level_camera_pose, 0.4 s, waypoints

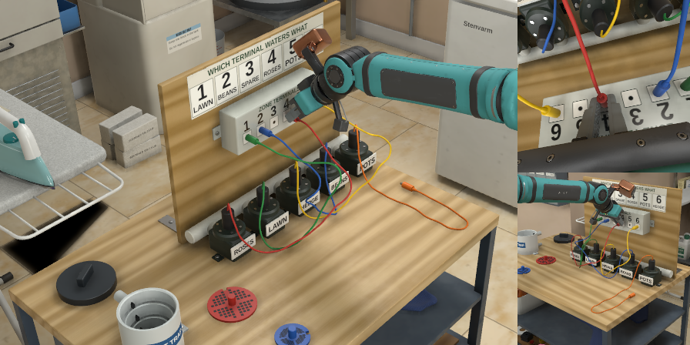R 35 910 1593, -50 71 49, -70 0 -71, 13. Camera 1144, -3 55 83, 100 5 0
R509728648450571549430500429013

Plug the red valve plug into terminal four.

R508728649449570550430500429000
